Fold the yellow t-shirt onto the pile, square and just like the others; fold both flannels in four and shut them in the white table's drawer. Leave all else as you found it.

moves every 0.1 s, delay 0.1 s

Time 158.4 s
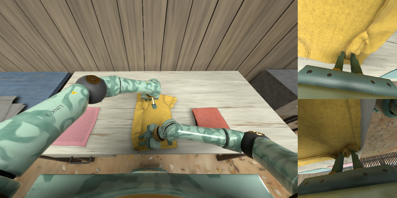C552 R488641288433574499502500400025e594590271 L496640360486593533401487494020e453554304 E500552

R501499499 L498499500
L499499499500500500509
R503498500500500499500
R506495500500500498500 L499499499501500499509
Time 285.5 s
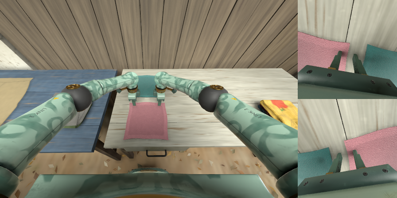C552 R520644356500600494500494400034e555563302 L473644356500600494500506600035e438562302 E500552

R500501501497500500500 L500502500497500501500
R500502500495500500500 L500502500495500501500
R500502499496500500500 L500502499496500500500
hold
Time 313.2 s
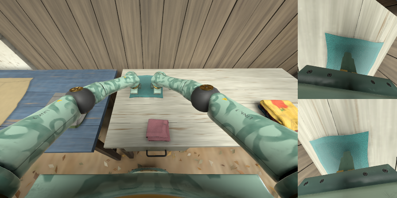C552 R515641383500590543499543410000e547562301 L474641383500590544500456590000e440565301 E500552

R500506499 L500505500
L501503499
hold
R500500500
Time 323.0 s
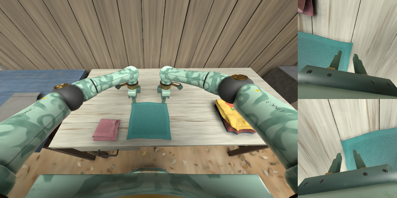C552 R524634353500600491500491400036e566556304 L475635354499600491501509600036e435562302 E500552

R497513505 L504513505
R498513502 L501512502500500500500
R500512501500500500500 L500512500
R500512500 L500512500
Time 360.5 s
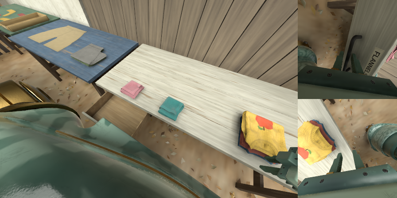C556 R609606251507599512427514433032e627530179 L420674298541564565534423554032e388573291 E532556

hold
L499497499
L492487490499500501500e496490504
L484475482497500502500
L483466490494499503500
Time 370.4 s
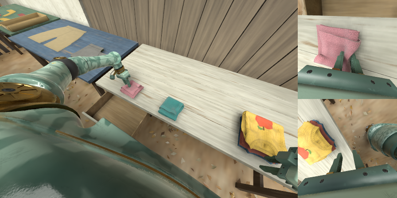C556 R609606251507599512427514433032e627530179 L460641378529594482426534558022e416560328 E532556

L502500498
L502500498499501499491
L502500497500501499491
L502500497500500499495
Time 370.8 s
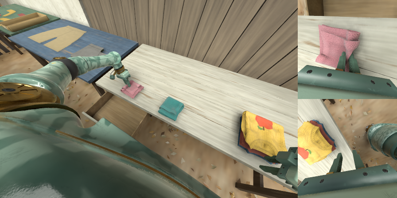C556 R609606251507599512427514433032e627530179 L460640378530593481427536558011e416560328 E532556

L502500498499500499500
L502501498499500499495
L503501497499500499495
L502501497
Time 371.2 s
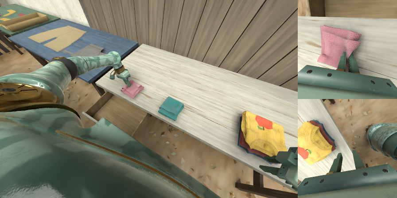C556 R609606251507599512427514433032e627530179 L461640377531593481427537557009e415560328 E532556

hold
L501501499
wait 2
L502492498
L503483497
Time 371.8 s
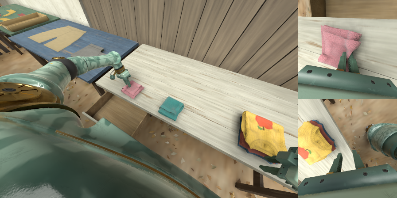C556 R609606251507599512427514433032e627531179 L461639377532593480427537557009e414559328 E532556

L504477496501500501500
L505474495
L508471493500500501500
L510469491500500501500
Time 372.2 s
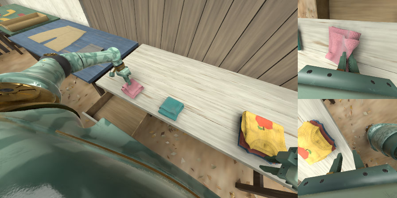C556 R609606251507599512427514433032e627530179 L463631375530593481426535558009e411556327 E532556

L512470488501499502500
L512472485501499502500
L510477484500499501500
L506481483500499501500
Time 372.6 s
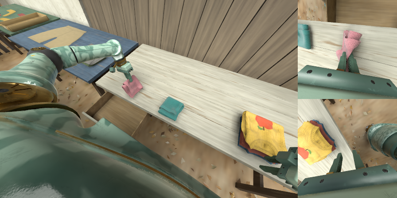C556 R609606251507599512427514433032e627530179 L468619370528595483425532557009e407550327 E532556

L503485480
L500487477
L497490475500499500500
L495493475
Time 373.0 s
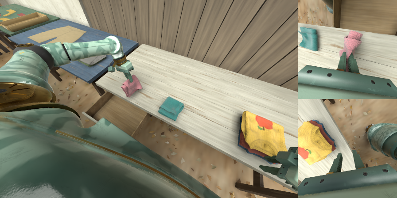C556 R609606251507599512427514433032e627530179 L470612362527595483424531557009e402546324 E532556

L496496483
hold
hold
hold
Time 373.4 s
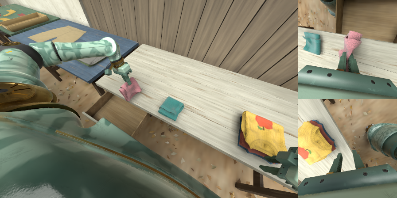C556 R609606251507599512427514433032e627531179 L468610355527595484423531556009e397543321 E532556

hold
hold
hold
hold
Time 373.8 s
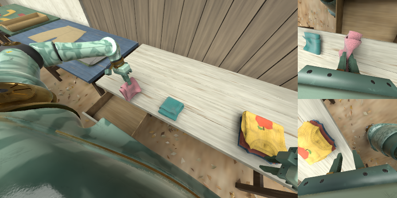C556 R609606251507599512427514433032e627530179 L468610355527595483423531556009e397544321 E532556

hold
hold
hold
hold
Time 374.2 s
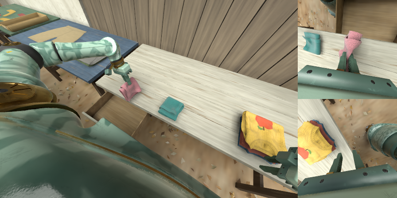C556 R609606251507599512427514433032e627530179 L468610355527595483423531556009e397543321 E532556

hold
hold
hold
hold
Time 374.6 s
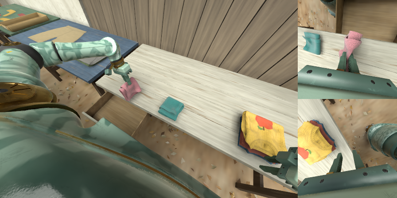C556 R609606251507599512427514433032e627530179 L468610355527595483423531556009e397543321 E532556

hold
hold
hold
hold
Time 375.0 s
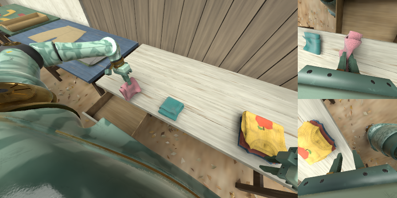C556 R609606251507599512427514433032e627530179 L468610355527595483423531556009e397543321 E532556

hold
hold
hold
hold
L497500482499499500500
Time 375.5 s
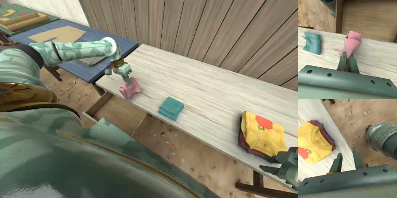C556 R609606251507599512427514433032e627530179 L468610355527595483423531556009e397543321 E532556

L494500464
L493500457499498499500
L493500459498498499500
L495501463498499499500
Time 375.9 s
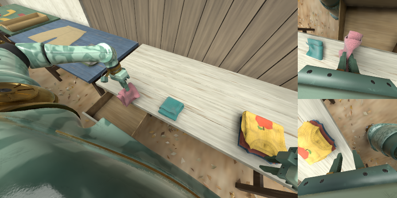C556 R609606251507599512427514433032e627531179 L466610340527595483422532554009e390539315 E532556

L497503466498499498500
L498507468497498498500
L499511470497498498500
L500517472497498498500
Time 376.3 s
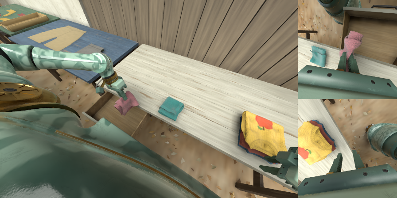C556 R609606251507599512427514433032e627530179 L465614326530594481422535551009e386536311 E532556

L501523473497498497500
L501526478497498497500
L502528483498499497500
L502530489498499496500
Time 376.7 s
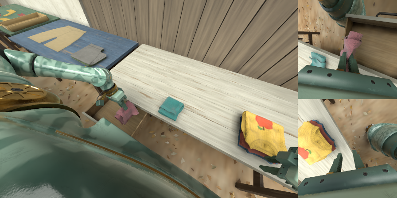C556 R609606251507599512427514433032e627531179 L465623317533592479422539549009e386538311 E532556

L503532493497500496500
L503534494497500496500
L503537495497500496500e510519507
L502540496497499495500e512521507
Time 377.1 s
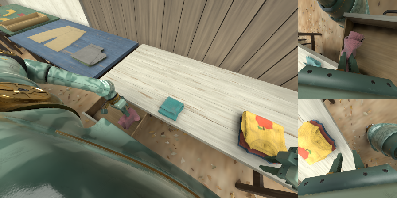C556 R609606251507599512427514433032e627530179 L467640314538589475424546547009e390547313 E532556

L502539498498499495500
L500525498499500497500
hold
hold
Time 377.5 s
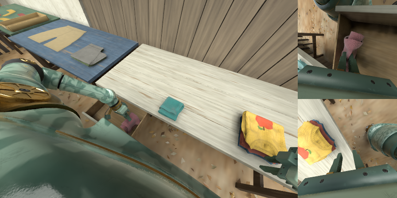C556 R609606251507599512427514433032e627530179 L467651313542587474426550546009e394553315 E532556

hold
hold
L501499500499500499500
hold
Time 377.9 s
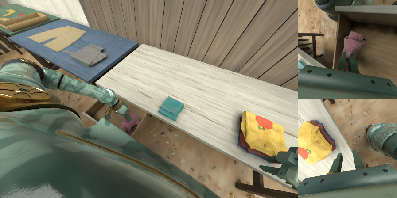C556 R609606251507599512427514433032e627530179 L467651313542587474426550546009e394553315 E532556

hold
hold
hold
hold
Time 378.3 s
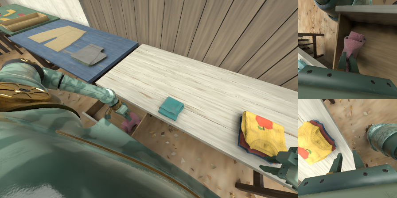C556 R609606251507599512427514433032e627530179 L467651313542587473427550546009e394553315 E532556

hold
hold
L508500495497500496500
L515500490496500494500
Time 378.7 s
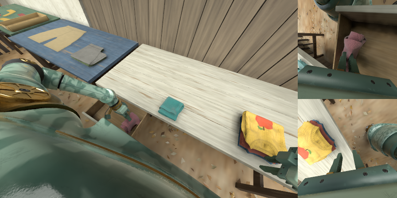C556 R609606251507599512427514433032e627530179 L468651313544585472428552545009e394554315 E532556

L514502491496499493500
L509503494496499494500
L503505498497500495500
L498506501498500497500
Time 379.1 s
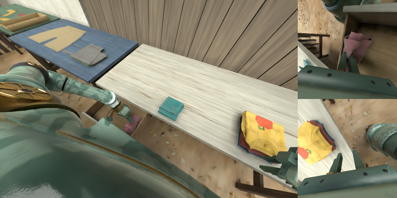C556 R609606251507599512427514433032e626530179 L472652310550581469431559542009e395556315 E532556

L494508503498500498500
L491509505498500498500
L488508506499500497500
L486506508499500497500
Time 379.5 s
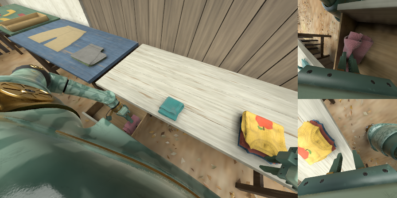C556 R609606251507599512427514433032e627530179 L469656312553578467433562541009e395559314 E532556

L484506509498500498500
L484507510498500498500
L484508510
L484509509499500499500
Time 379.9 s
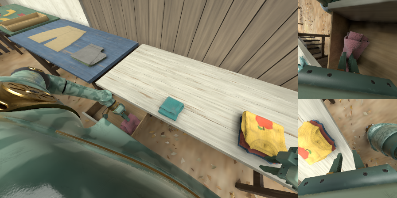C556 R609606251507599512427514433032e627530179 L462659317555576466435565540009e394560312 E532556

L485511508499500499500
L487512508499500499500
L488514507
L489515507
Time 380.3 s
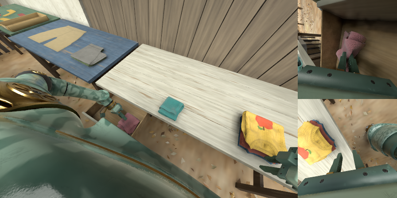C556 R609606251507599512427514433032e627530179 L456664320556575465436566539009e396564311 E532556

L491515505
L492515504
L494514503
L496513503
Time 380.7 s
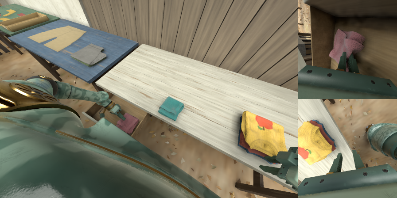C556 R609606251507599512427514433032e627530179 L452671322556575465436566539009e398569310 E532556

L497512501
L498511501
L499507501
L499503500
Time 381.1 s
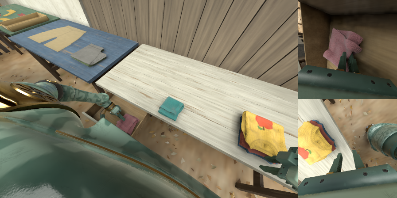C556 R609606251507599512427514433032e626530179 L451675323556575465436566539008e401573310 E532556

hold
hold
hold
L500499500
L500495500501500501510e495497497
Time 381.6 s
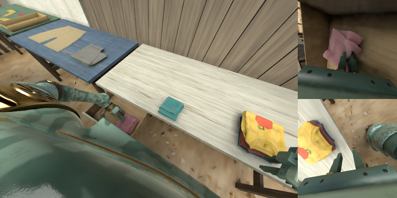C556 R609606251507599512427514433032e626530179 L451675323556575465436566539008e400573310 E532556

L502494500500500500505
L502494498500500500510
L504495498
L502494499500500500511
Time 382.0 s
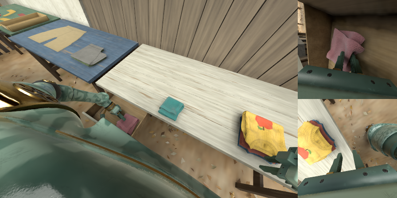C556 R609606251507599512427514433032e627530179 L452673322556575465436566539028e399571309 E532556

L496490503500500501500
L489486507501500502500
L485482509502500503500
L484479510503500503504
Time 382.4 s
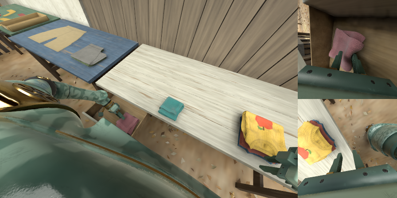C556 R609606251507599512427514433032e627530179 L449667325554577466434564540031e395565310 E532556

L487477509503500504500
L490476507503500505500
L492475506503500505500
L494474506504500506505
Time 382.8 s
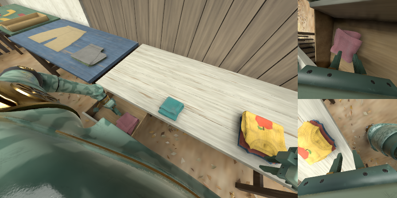C556 R609606251507599512427514433032e627531179 L444657328548582470430557543035e390554310 E532556

L495471506505500507500
L497472505505500507500
L499482503
L500494501
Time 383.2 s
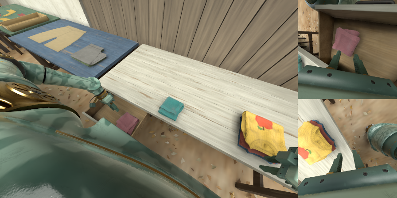C556 R609606251507599512427514433032e627531179 L443646330540588475425547546040e387544310 E532556

hold
L500500500500500500500
hold
hold
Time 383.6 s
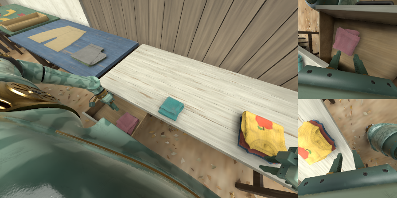C556 R609606251507599512427514433032e627531179 L443646330540588475425547546040e387544310 E532556

L510487502502501503503
L521474505504502505505
L526469506505502506500
L528472506505501506500
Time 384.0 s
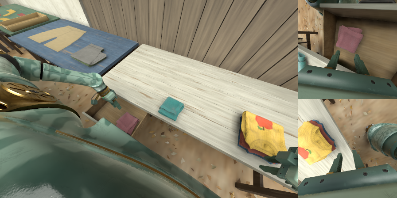C556 R609606251507599512427514433032e627530179 L448639331536591478424542549045e387542310 E532556

L529477506504501505500
L531481505503501503500
L533485504502501502500
L534489504502501502503
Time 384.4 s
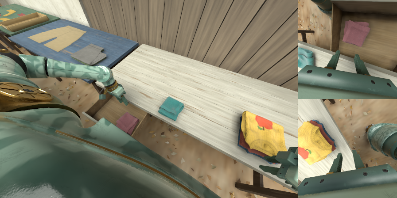C556 R609606251507599512427514433032e627531179 L463629334529594482422534553045e390545314 E532556

L536491503502501502500
L537491503502501502500
L538491503502501502500
L539492503502501502500
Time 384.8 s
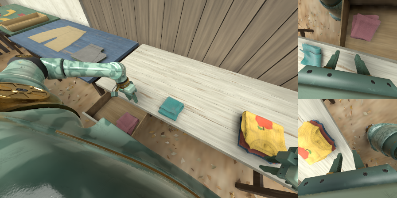C556 R609606251507599512427514433032e627531179 L477626335525595484422530555048e397552318 E532556

L541494502502501501500e534515519
L543495501502501501500e536514518
L544495502501501501500
L545495501501501501503
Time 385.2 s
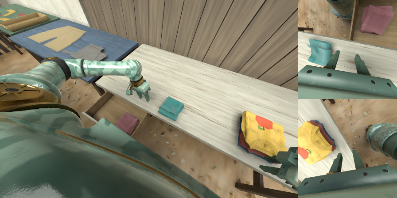C556 R609606251507599512427514433032e627530179 L497623336523596485422527557048e415561328 E532556

L546497500501501500500
L544498500501501500500
L528499500
L510499500
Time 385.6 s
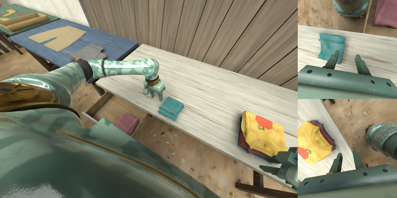C556 R609606251507599512427514433032e626530179 L514623336521597486423526558051e431564332 E532556

hold
hold
hold
hold
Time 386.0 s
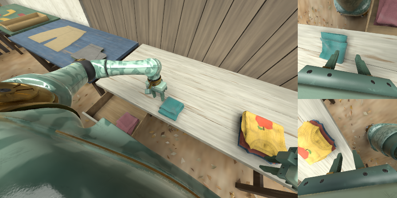C556 R609606251507599512427514433032e627530179 L514623336522597486423526558051e432565332 E532556

L511508501499499498500
L521516503498498497500
L524519503497498497500
L522517503498499497500
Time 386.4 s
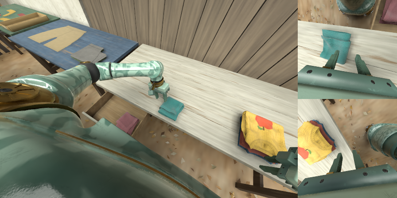C556 R609606251507599512427514433032e626530179 L521628337525595484423530556051e437569331 E532556

L516516502499499497500
L510515501499499498500
L506514500
L503513500
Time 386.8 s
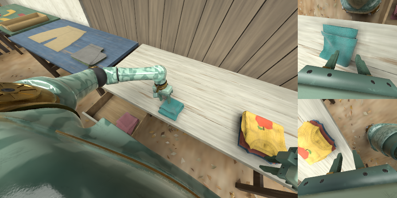C556 R609606251507599512427514433032e627530179 L527635338528594482423533554051e442573329 E532556

L500513499
L500512499
L500510500
L500508500
